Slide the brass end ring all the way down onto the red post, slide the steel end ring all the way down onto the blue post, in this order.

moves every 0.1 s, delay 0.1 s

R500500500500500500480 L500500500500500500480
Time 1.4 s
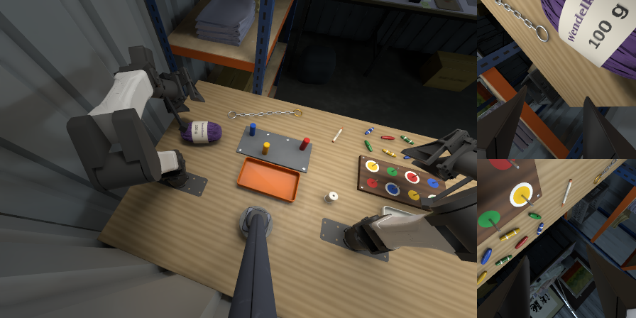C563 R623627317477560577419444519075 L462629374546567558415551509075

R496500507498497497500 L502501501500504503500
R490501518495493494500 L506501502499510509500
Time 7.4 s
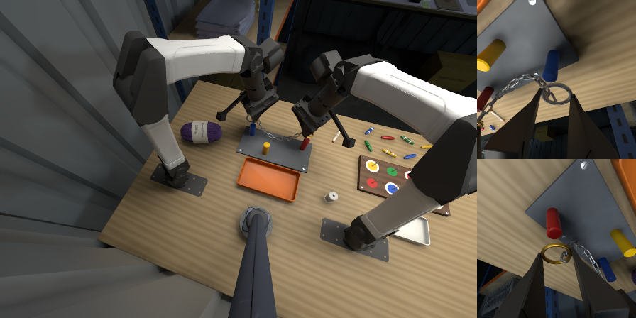C563 R562633345486598517425501434038 L515633361533593515464498593038

R500502499503502500500
L503503503
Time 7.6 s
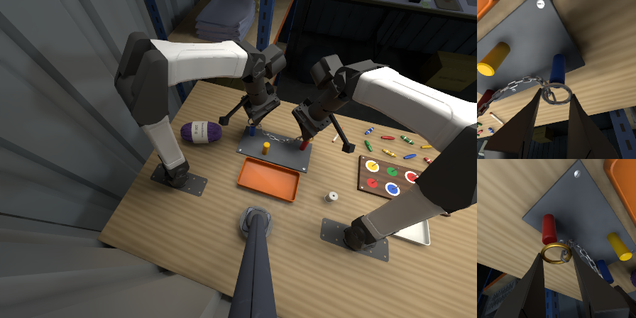C563 R562634342487598517424501435038 L516636360532594515463498593038

hold
hold
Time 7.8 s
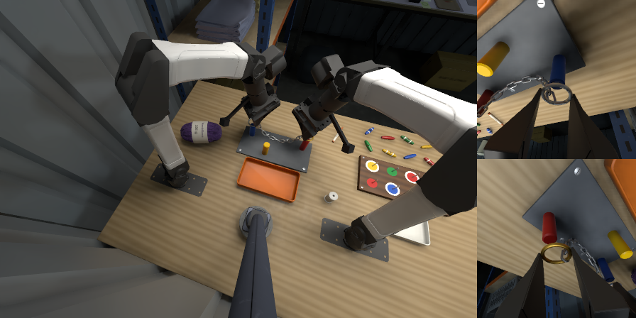C563 R562635342487598518424502436038 L516636360532594515462498592038

hold
hold
R501499504502500500500
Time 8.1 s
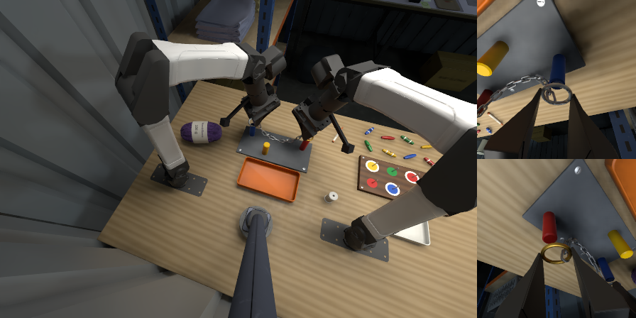C563 R562635342487597518424502436038 L516636360532593515462498592038

R503501506502499501500
R504506507502498501500
R504512507
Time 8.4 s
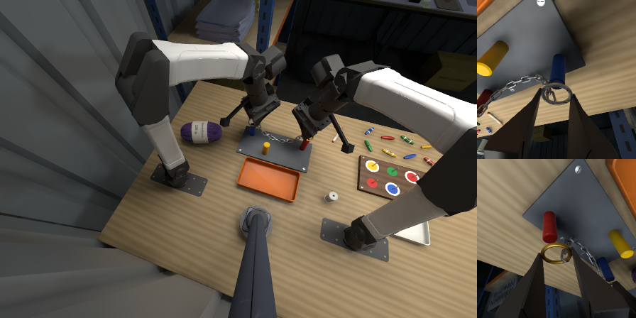C563 R562635343487597519423502436038 L516636360532593515462498592038

R502518506501498501500
R500522505
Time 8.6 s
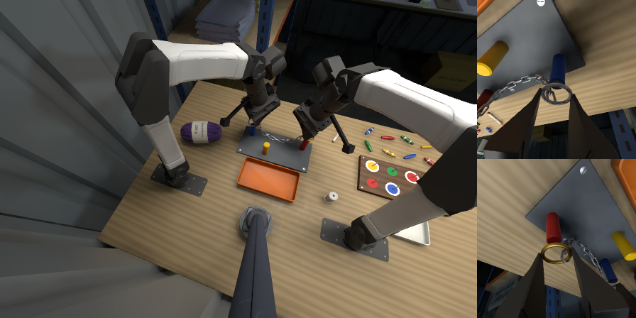C563 R563636343487597519424502435038 L516636360532593515462498592038

R498524506
R497524507
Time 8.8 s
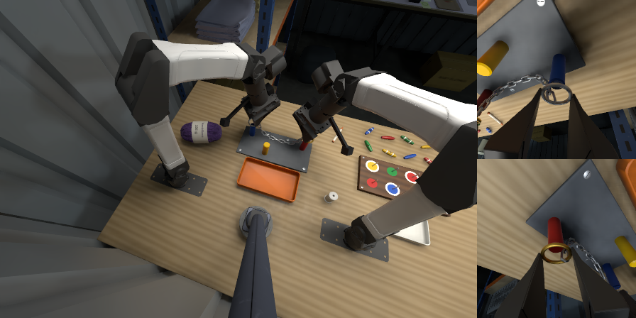C563 R564640343487598518424502435038 L516636360532593515462498592038

R497528508503499502500
R498532507
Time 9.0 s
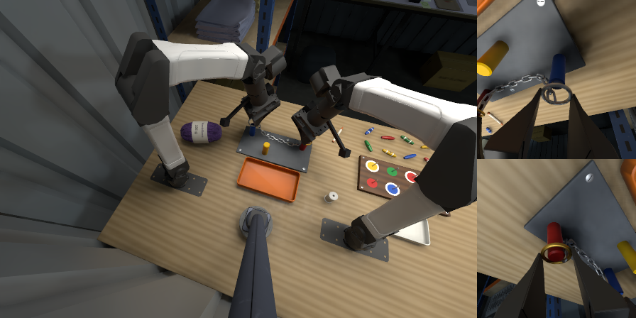C563 R563643343487598517424501435038 L516636360532593515462498592038

R499533505503499501500
R499530504
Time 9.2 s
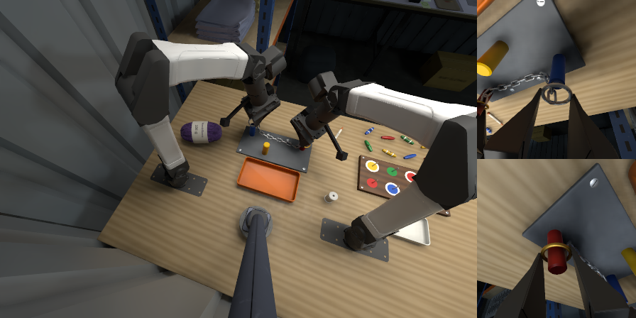C563 R563648342487598517424501435038 L516636360532593515462498592038

R500523503502499500500
R500516502501499500500
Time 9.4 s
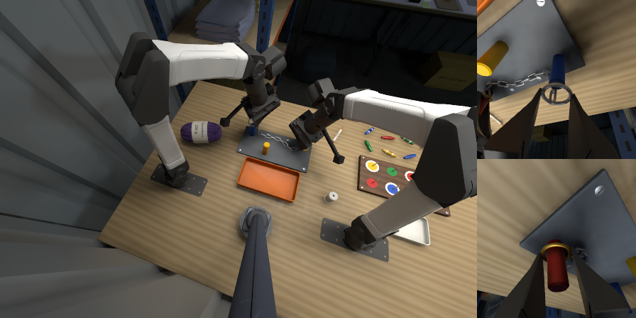C563 R563653342486598517424501435038 L516636360532593515462498592038

hold
R501505502
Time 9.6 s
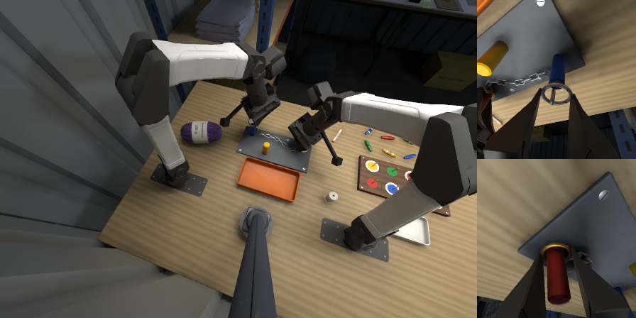C563 R563655342486597517424501435038 L516636360532593515462498592038

hold
hold
R501503502501499499512 L501501501501499499500
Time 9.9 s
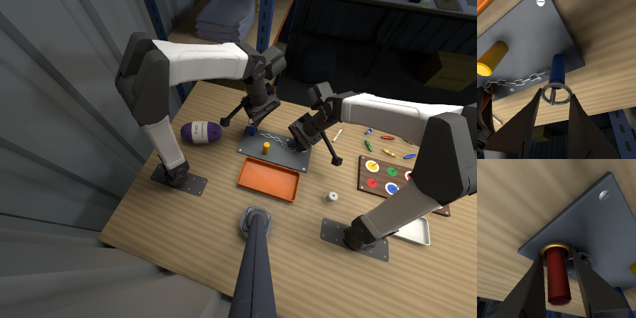C563 R563655342486597517424500435038 L516636360532593515462498592038

L501503500
L502507500
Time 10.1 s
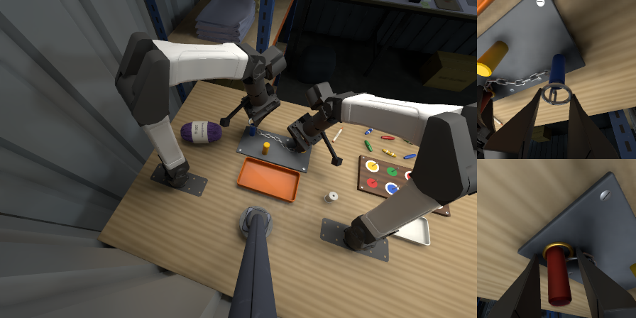C563 R563655342486597517424501435050 L516636360532593515462498592038

R501500501500499499500 L503510501502499498500
R503489496498499499500 L505515503
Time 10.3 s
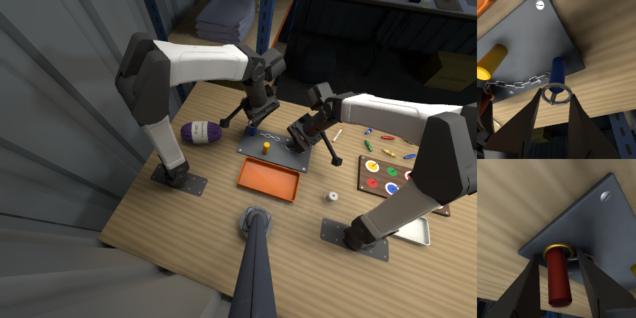C563 R563655342486597517424501435050 L516638359532594515462498592038

R505475490497499499500 L506521504
R508459484496498499500 L506527505
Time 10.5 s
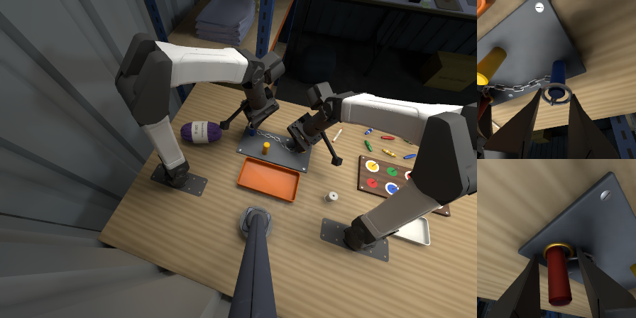C563 R563655343486597518424501435050 L516640359532593515462498592038

R512448478 L505532504
R518447471495498499500 L504532503
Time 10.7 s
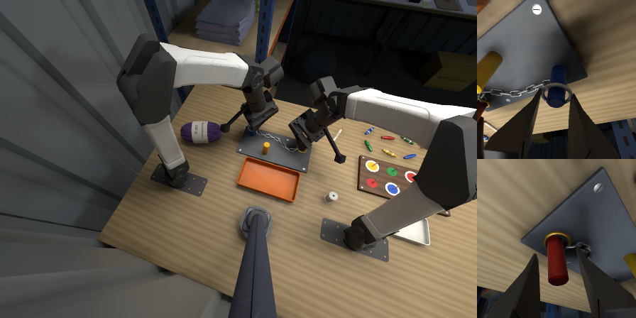C563 R564648342485597519424501435050 L516644359532594515462498592038

R522451465 L503528503501499499500
R523459464495499499500 L502522502
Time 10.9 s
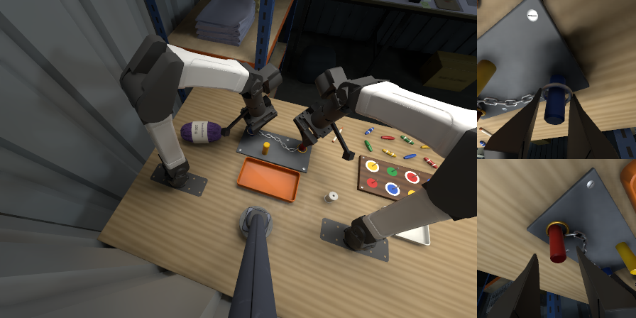C563 R566640340485597520424502435050 L516649359532594515462498592038

R520469468496499500500 L500516501500499500500
R514480476
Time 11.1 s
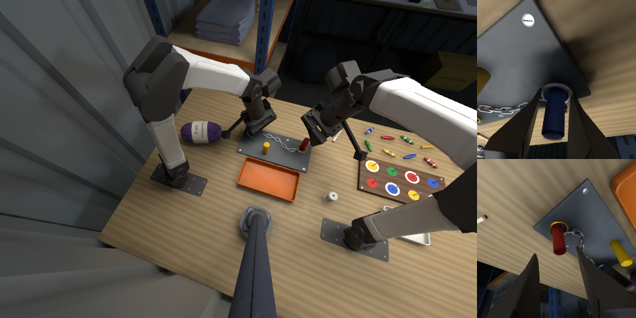C563 R569634336486597519424502435050 L516653359532594515462498592038

R508490484 L500505500
hold
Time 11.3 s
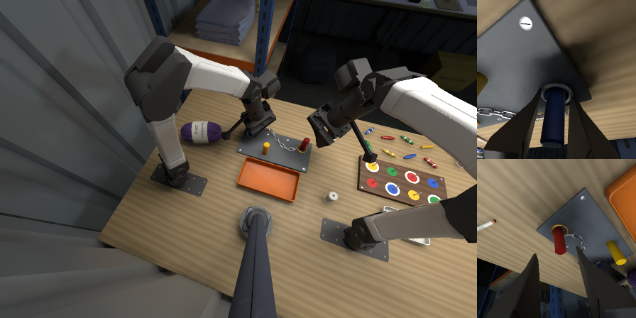C563 R572631333486597518424501435050 L516654359532593515462498592038

hold
L500503500500499500512
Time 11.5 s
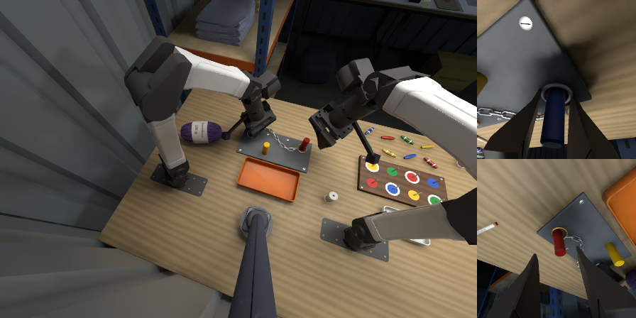C563 R572630332486598517424500435050 L516654359532593515462498592038

hold
L499503502501499501500
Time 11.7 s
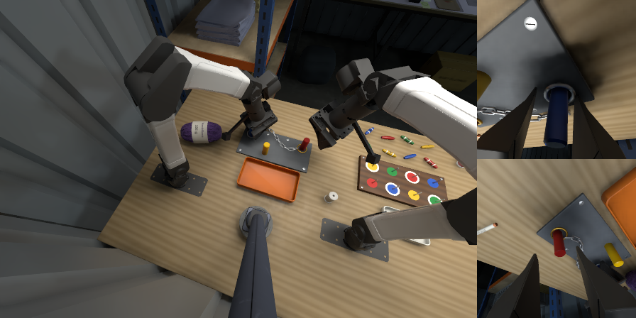C563 R572630331486598517424500435050 L516654359533593515462499592050

hold
L498501502
L493491499500499502500
L488478496500500504500
L483462493499501504500
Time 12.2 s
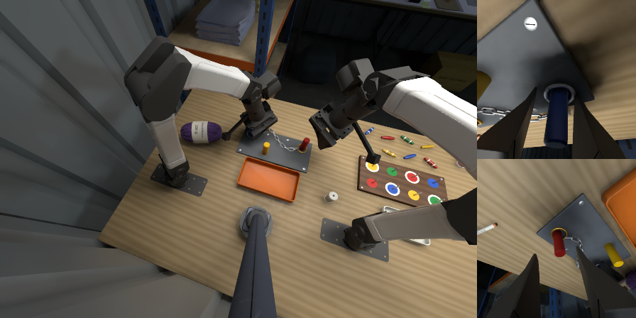C563 R572630331486598516424500435050 L516654359533593515462499592050

L478450490
L469449484498502504500
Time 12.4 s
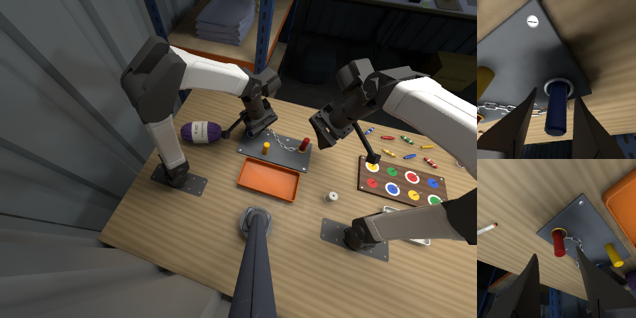C563 R572630331486598516424500435050 L516649359533593516461498592050

L462452479
L462461478497502504500
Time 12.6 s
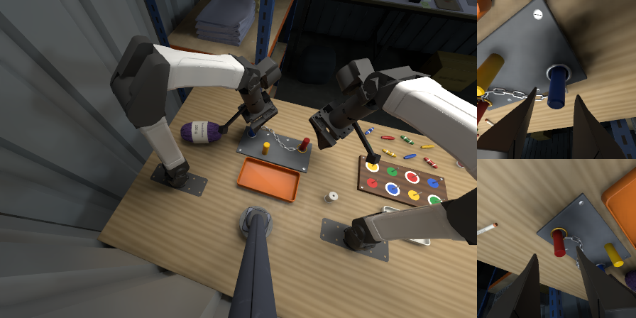C563 R572630331486598516424500435050 L514640358534592517461498592050

L466470480498501503500
L475481485
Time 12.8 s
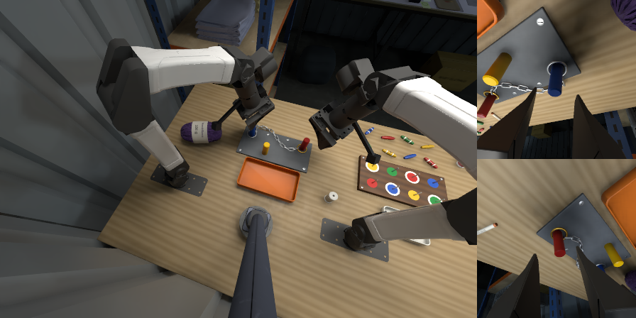C563 R572630331486598516424500435050 L509633356534592517462497592050

hold
hold
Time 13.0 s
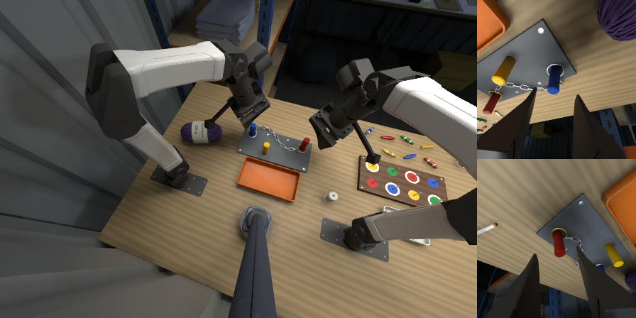C563 R572630331486598516424500435050 L505629354534593517462497592050

hold
hold
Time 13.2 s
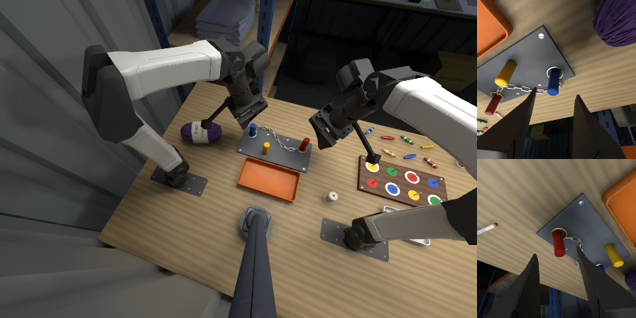C563 R572630331486598516424500435050 L503629353532593516461498592050

hold
hold
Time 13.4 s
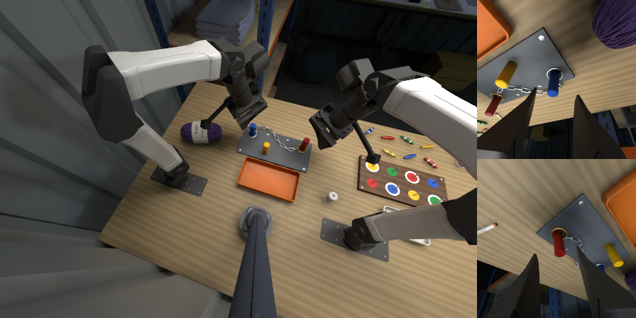C563 R572630331486598516424500435050 L503629353532593516461498592050

hold
hold
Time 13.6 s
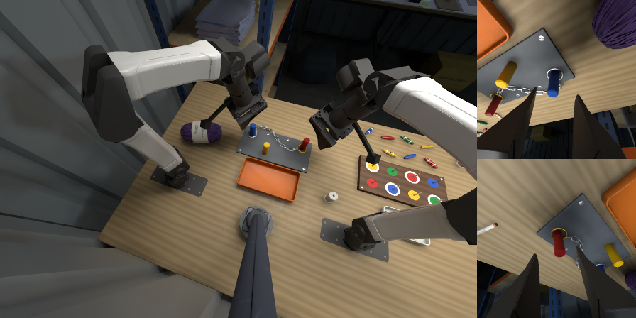C563 R572630331486598516424500435050 L503629353532593516462498592050

hold
hold
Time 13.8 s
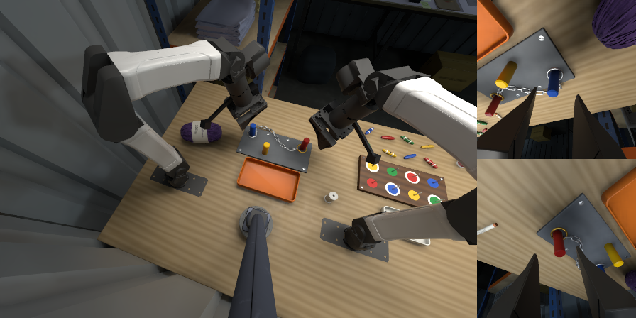C563 R572630331486598516424500435050 L503629353532593516462498592050

hold
hold
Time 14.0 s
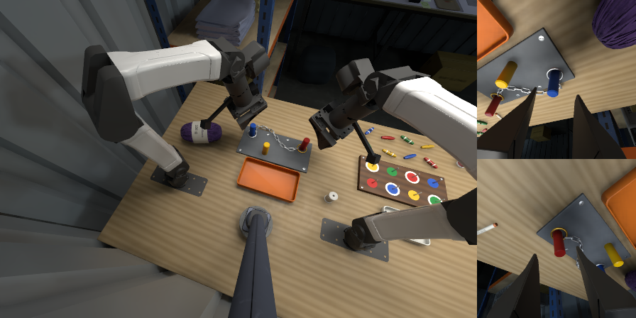C563 R572630331486598516424500435050 L503629353532593516462498592050

done
